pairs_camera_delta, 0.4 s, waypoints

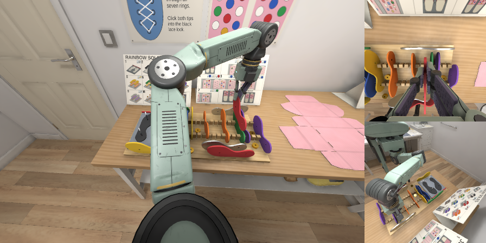R 265 -118 582, 0 71 71, 100 4 -4, 5. Base. Head 3 45. Camera 496, 0 -71 -71

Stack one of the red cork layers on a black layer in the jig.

position x=-159 y=-8 z=-4 rotation rx=-0.2 ry=-2.8 rz=+2.8 grip=-5 | base forward=+0 left=+0 turn_left=+0.0
